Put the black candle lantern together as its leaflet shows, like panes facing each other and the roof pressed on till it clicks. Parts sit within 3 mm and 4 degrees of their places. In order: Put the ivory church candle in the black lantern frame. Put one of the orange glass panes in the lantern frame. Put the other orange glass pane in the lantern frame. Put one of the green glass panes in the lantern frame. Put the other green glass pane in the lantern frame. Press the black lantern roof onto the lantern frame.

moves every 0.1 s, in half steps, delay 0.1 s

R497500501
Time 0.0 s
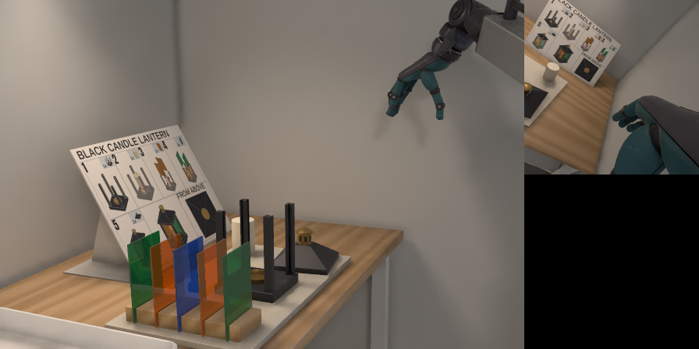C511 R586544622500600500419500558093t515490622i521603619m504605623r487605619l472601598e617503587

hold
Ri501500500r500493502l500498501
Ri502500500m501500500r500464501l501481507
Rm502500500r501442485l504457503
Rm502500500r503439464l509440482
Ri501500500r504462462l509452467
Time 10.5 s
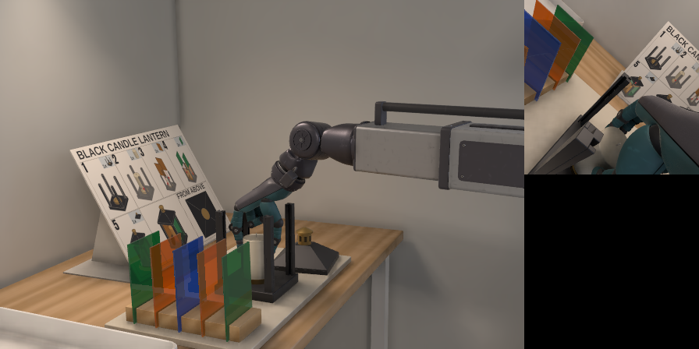C511 R499598556500600500408500539042t515516622i524574623m506574623r492529564l483531556e546548534

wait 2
R499502502t501519496i499489498m500491497
R499504502t500507499i499496499m500497499
Rt500499500i500501500m500501500r500500499
R500500500r500500501
R500498500i500501500m500501500r499500500
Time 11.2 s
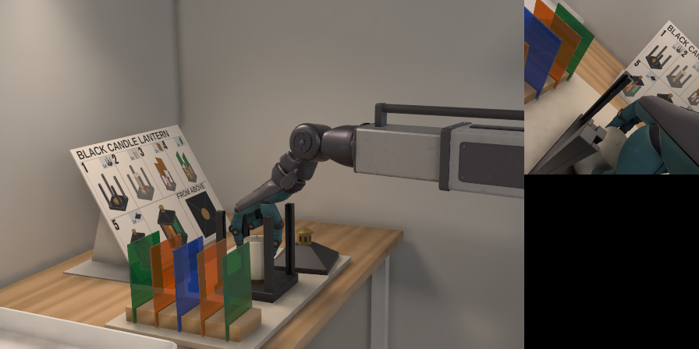C511 R499598556500600500408500539045t515514622i524575623m506575622r492529564l483531556e546549534

R501494503t500499500i500501500m500501500r500500499
R501484503t500497500i500503500m500503500r500500499
R499470502t500494500i500508500m500507500r500500503l500499504
R500452500t500493500i500510500m500510500r500501507l500500504
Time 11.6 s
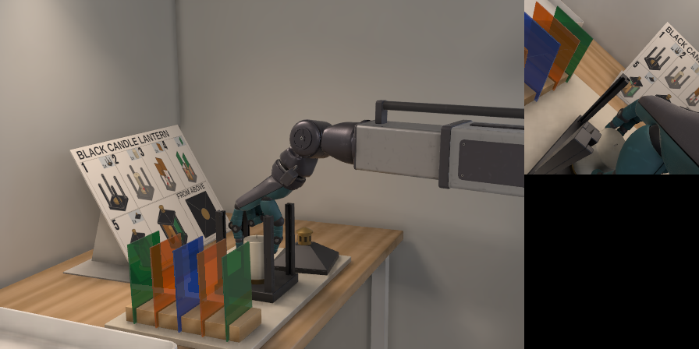C511 R499596556500600500408500539050t515512622i524578623m506577623r492528565l483531557e546547534

R500444500t500496500r500501505l500501507
R499460502t500500499r500501503l500500505
R499484502t500501500r500501503l500500507
Rt500501500r500501503
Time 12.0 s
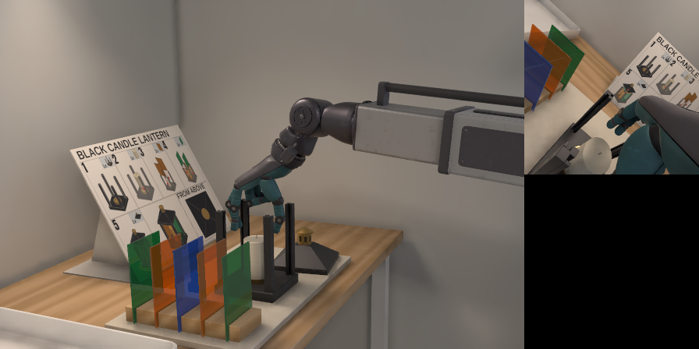C511 R499587556500600500408500539063t515508622i524587623m506586623r492530571l482531563e546539534

Rr500501503l500501504
R501498503t500502500i499499500m500498500r499501504l500502505
R501480503t500505500i499496500m500495500
R499456502t500508500i500492500m500492500
R499426502t500510500i500490500m500490500
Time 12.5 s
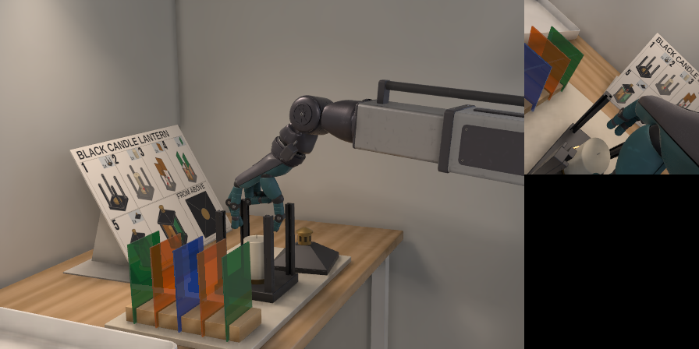C511 R499585556500600500408500539060t515510622i524585623m506584623r491531578l482532570e546538534

R497408496t500509500i500490500m500489500
R488422471i500490500m500489500
R474450441t500504500m500496500
R465478421500502500500t500505500i500493500m500496500
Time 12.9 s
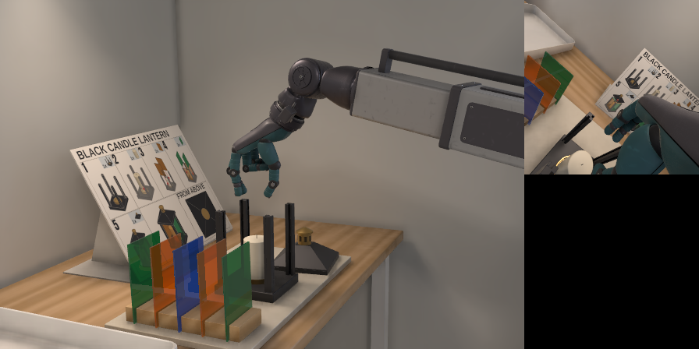C511 R498569553500600500408500539037t515520622i524573623m506571623r491531578l482532570e545524532

R461492407500504500500t500506500m500497500
R460500404t500504500
R459502406500502500500t500505500m500498500
R461506407499504502500t500506498i500497499m500498499l501500500
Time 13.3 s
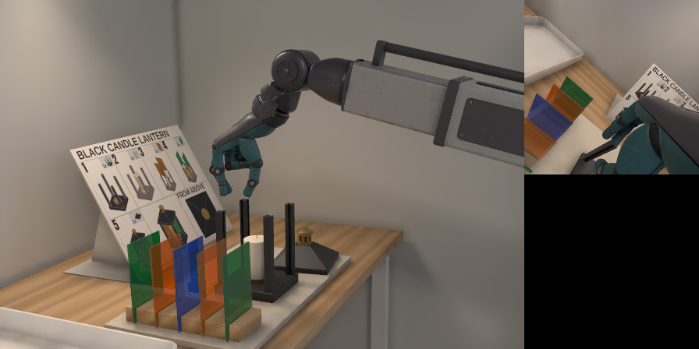C511 R490566535500600501409500541026t515526622i524566623m506567623r491531578l482532570e539521516

R461514410497504501500t500501500i500499500m500499501
R469530430498502499500t500501500
R479542453i500501500m500501500
R490542477i500501500
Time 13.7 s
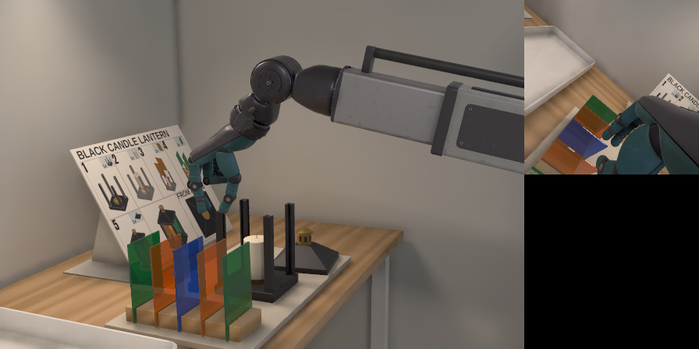C511 R482569516500600500410500543021t515529622i524565623m506566623r491531578l482532570e532524500

R498534495
R501516503
R501506503
hold
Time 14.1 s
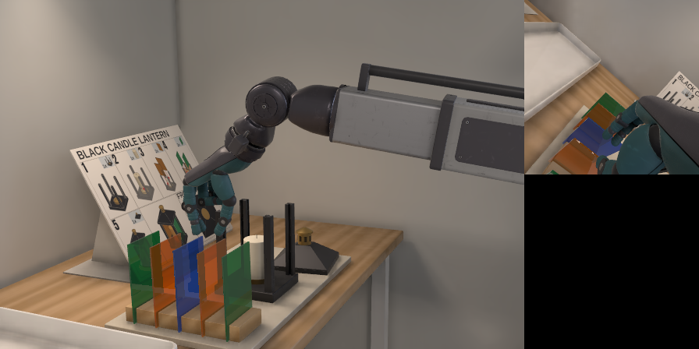C511 R481576513500600500410500543021t515530622i524566623m506566622r491531578l482532570e531530497

hold
R503512504t500502500i500497500
R505526503t500505500i500494499m500496500
R505538503i500494499
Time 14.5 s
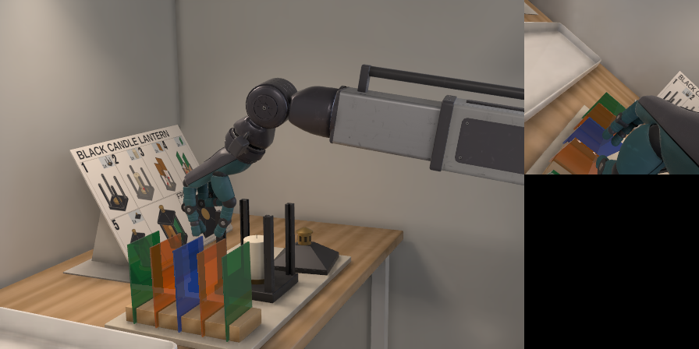C511 R481577513500600500410500543021t515530622i524565623m506566622r491531578l482532570e531531497

R503542504t500504500i500496499
R501538503t500504500m500496501
R501526503
R501514503t500504500m500496500
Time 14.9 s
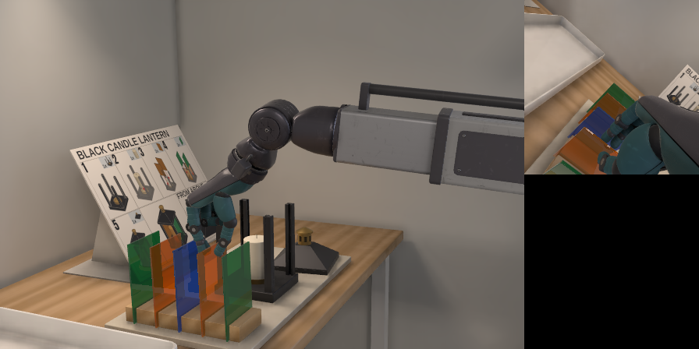C511 R482585513500600500410500543010t515535622i524559622m506562623r491531578l482532570e532538497

Rt500504500m500494500
Rt500504500m500494500
Rt499504500i500505501m500495500
Rt500501499m500499499
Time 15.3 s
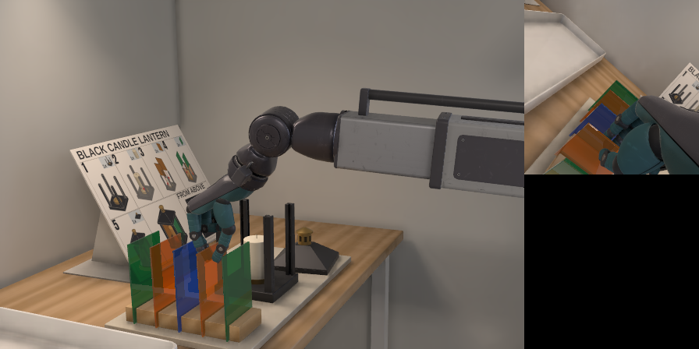C511 R482587513500600500410500543003t516539622i524559622m506556623r491531578l482532570e532539497

Rt500505497i500501500m500497498r500500498l501500499
Rt501510495i499496499m499495496r501499496l501499497
Rm499494497l502499496
Rt501508497r500499496l502499496
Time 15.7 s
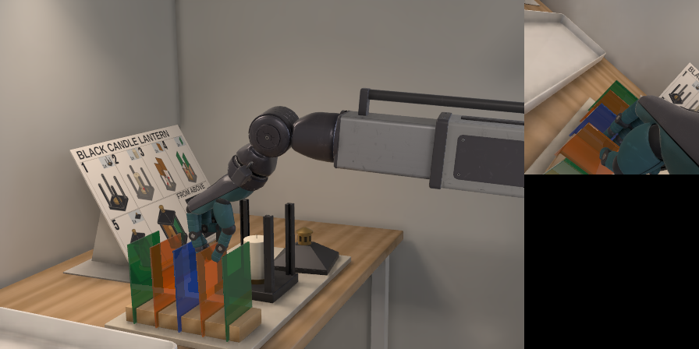C511 R482587513500600500410500543002t515541621i523561622m506555623r491531577l482532569e532539497

Rr500499496l502500496
Rr500499496l501499496
Rt501505498m500495498
Rt500502499m500498499r500500501l500500501
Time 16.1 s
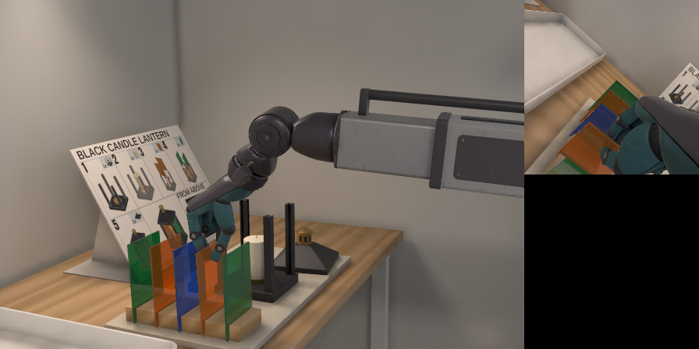C511 R482587513500600500410500543001t515542621i523559622m506556623r492530572l484530563e532539497

Rt500499500m500501500
Ri500501500r500501502
Rt500499500i500502500m500501500l500500502
Rt500499500m500501500
Rt500499500i500502500m500501500
Rt500498500m500502500r500500501
Rt500496501i501502501m500503500r500500502l500501502
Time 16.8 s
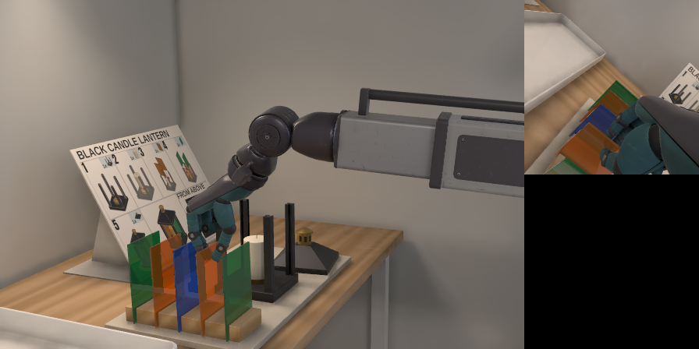C511 R482587513500600500410500543005t515539621i523561622m506558623r492531574l483530565e532539497

Rt500495501m500503500r499501503
Rl500501503
hold
Ri500499500r500500501l500501503
Rt500502500i500500501m500498500l499501503
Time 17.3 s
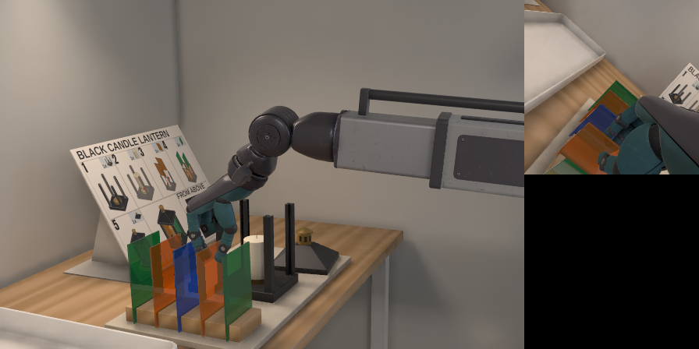C511 R482587513500600500410500543013t515534622i524563623m506561623r491532578l483531568e532539497

Rt500506500i500497500m500494500
Ri500496500
Rt500505500i500495499m500494500
Rt500504500i500495499m500494500
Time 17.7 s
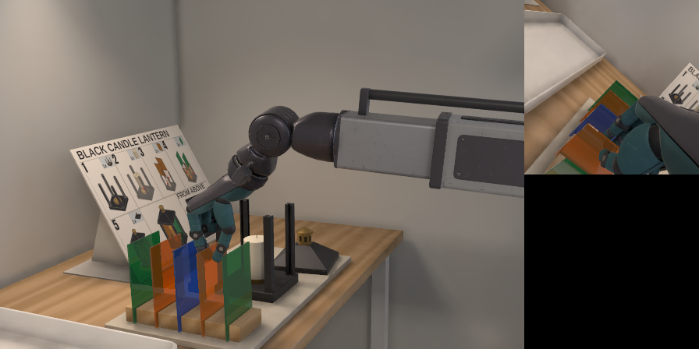C511 R482587513500600500410500543004t515539622i524560622m506556623r491531578l482532570e532539497

Rt500500499i500495499m500499500
Rt500500499i500495499m500500499
Rt500503499i500499500m500497499
Rt501508498i499499500m500494498r500500498l501500499
Rt501513496i499497499m500492497r500499496l501499497
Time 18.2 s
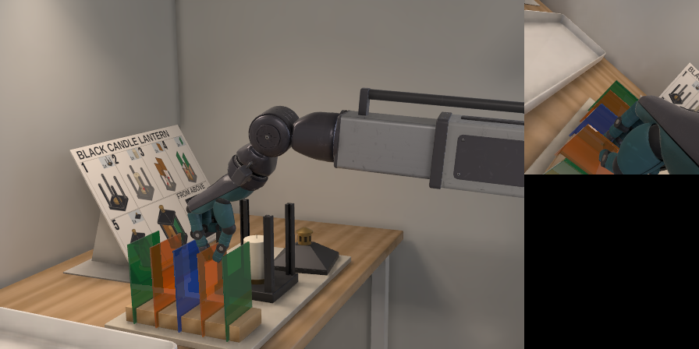C511 R482587513500600500410500543001t515539622i524554621m506555623r491531578l482532570e532539497

Rt501513495i499496499l502499496
Rm499492496r500499496l502499496
Rr500499496l502500496
Rt501511496r500499496l501500496
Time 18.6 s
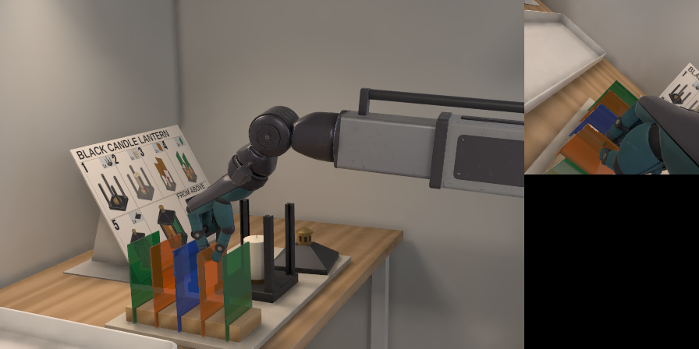C511 R482587513500600500410500543000t515541622i523554621m507554624r491530575l483531565e532539497

Rr500499496l501499496
R501496503t502515493i499495498m499490495r500499496l501500497
R501480503t504528485i497488496m498483491r500499496l500500498
R499456502t507539474i496481492m498477486r500499496
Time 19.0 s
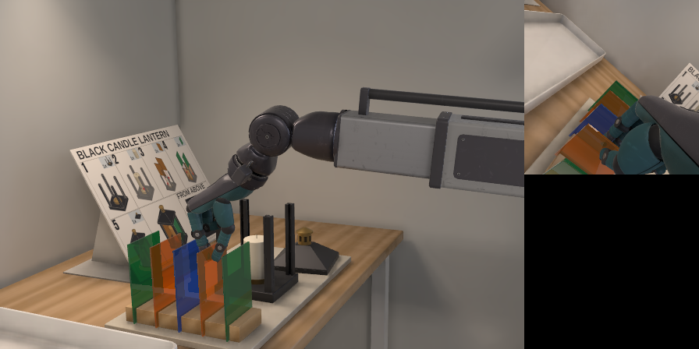C511 R482586513500600500410500543000t515541622i523554621m506554624r492529570l484530561e532539497

R499426502t507539473i496481491m497476485r500499496l500500498
R499404502t507540473r500500496
R501390503r500500496l500501498
R501388503i496481491
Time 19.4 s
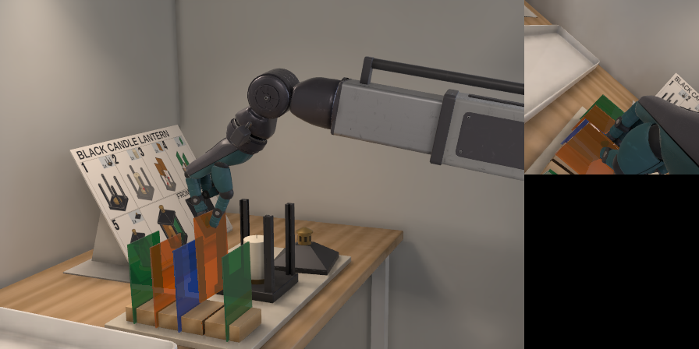C511 R482570513500600500410500543000t515542622i523554621m507553623r492528567l483530558e532527497

R504390509
R512392520r500501497l501500500
R530414545
R548436568
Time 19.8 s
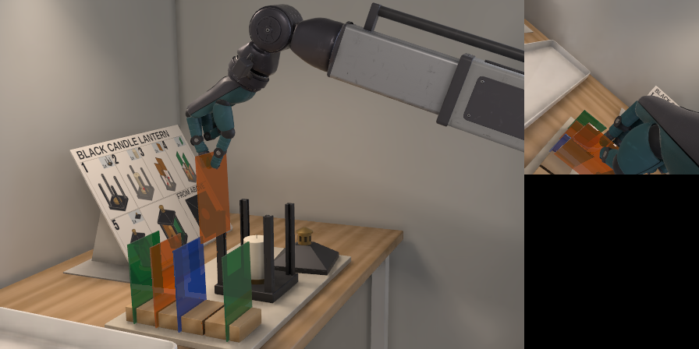C511 R484547516500600500410500543000t516541622i524553621m507553623r492529564l483531556e532507499

R559462585i495482492m497476485
R564484590
R566498593
R564502592
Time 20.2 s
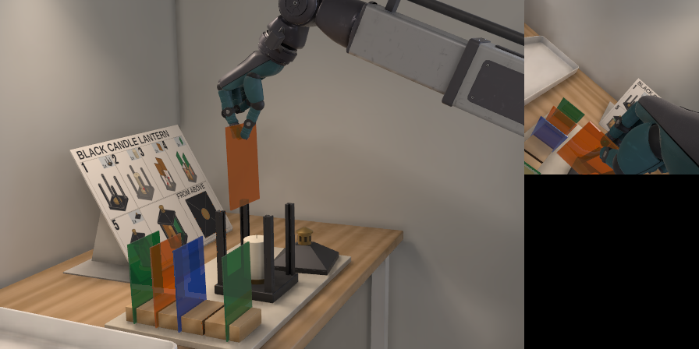C511 R496540533500600500410500543000t515542622i522554621m506552623r492529564l483531556e542500512

R557508584t506539473i497480491
R549516571
R532522546
R518522525
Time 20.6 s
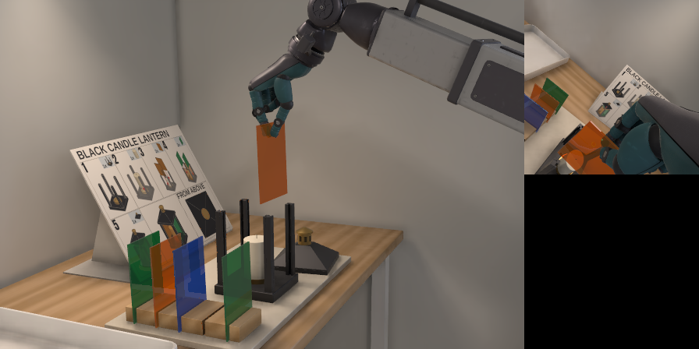C511 R508542549500600500410500543000t515541622i522554621m506552623r492529564l483531556e553501527

R508514511
R502506505
hold
hold
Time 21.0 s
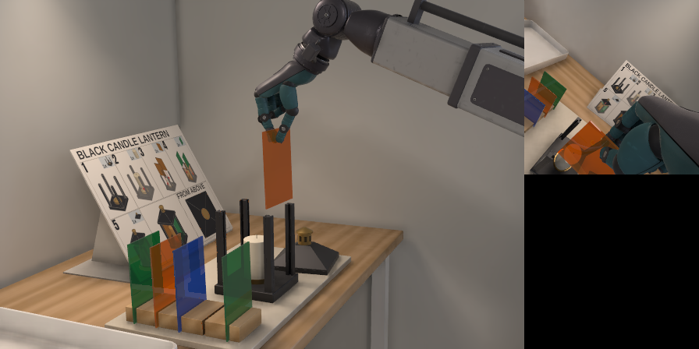C511 R509545551500600500410500543000t515542622i522554621m506552623r492529564l483531556e555504529

hold
R503502499499490502500
R504506497501480503500
R505510498501478503500
R503510499499486502500
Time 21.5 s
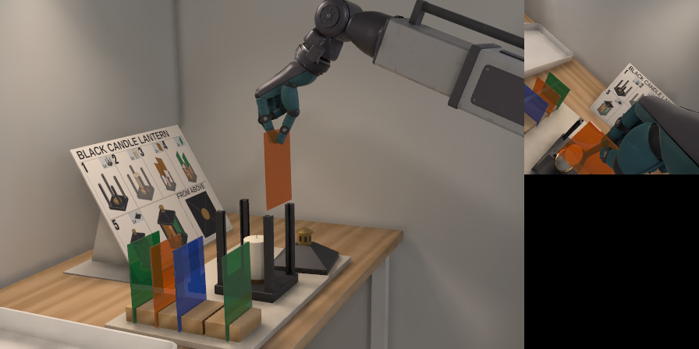C511 R510546551499600500407499537000t515542622i522554621m506552623r492529564l483531556e556505530

R502510501t505539474m498477484
R499512502
R499512502
R499508502
